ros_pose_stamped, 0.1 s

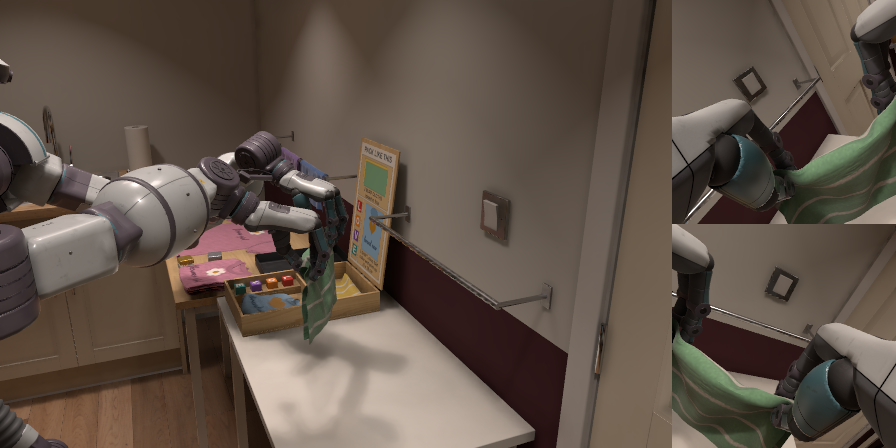R 776 -190 1116, 30 6 -95, 94 -18 28, 0, tips 22 44 153, 30 62 155, 5 61 155. L 829 -26 1119, 25 -17 -95, -86 41 -30, 0, tips 21 -50 153, 33 -65 154, 4 -63 155. Base. Camera 693 -1215 1543, 12 94 -31, 99 -13 -1
right_pose: {position: {x: 0.7756, y: -0.1902, z: 1.1163}, orientation: {x: 0.756, y: 0.636, z: 0.135, w: 0.073}}
right_gripper: {position: 0.0000}
right_thumb: {thumb_x: 0.0215, thumb_y: 0.0444, thumb_z: 0.1534}
right_index: {index_x: 0.0295, index_y: 0.0625, index_z: 0.1549}
right_middle: {middle_x: 0.0054, middle_y: 0.0606, middle_z: 0.1548}
left_pose: {position: {x: 0.8285, y: -0.0261, z: 1.1185}, orientation: {x: -0.525, y: 0.838, z: -0.139, w: 0.060}}
left_gripper: {position: 0.0000}
left_thumb: {thumb_x: 0.0208, thumb_y: -0.0500, thumb_z: 0.1532}
left_index: {index_x: 0.0330, index_y: -0.0646, index_z: 0.1543}
left_middle: {middle_x: 0.0042, middle_y: -0.0628, middle_z: 0.1552}
base: {forward: 0.0000, left: 0.0000, turn_left: 0.000}

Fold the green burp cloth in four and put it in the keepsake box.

right_pose: {position: {x: 0.7589, y: -0.1719, z: 1.1052}, orientation: {x: 0.771, y: 0.619, z: 0.134, w: 0.066}}
right_thumb: {thumb_x: 0.0244, thumb_y: 0.0742, thumb_z: 0.1417}
right_index: {index_x: 0.0288, index_y: 0.0421, index_z: 0.1458}
right_middle: {middle_x: 0.0066, middle_y: 0.0514, middle_z: 0.1498}
left_pose: {position: {x: 0.8218, y: -0.0121, z: 1.1075}, orientation: {x: -0.496, y: 0.856, z: -0.137, w: 0.053}}
left_thumb: {thumb_x: 0.0247, thumb_y: -0.0787, thumb_z: 0.1408}
left_index: {index_x: 0.0286, index_y: -0.0480, index_z: 0.1470}
left_middle: {middle_x: 0.0072, middle_y: -0.0517, middle_z: 0.1487}
